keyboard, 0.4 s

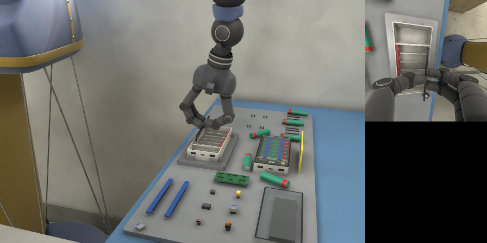R 56 363 915, -19 97 15, -93 -22 29, 0, tips 0 -11 158, 15 9 160, -15 9 160. Base. Camera 433, 0 36 93, 100 0 0

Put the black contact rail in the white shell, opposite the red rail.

> a1 f8
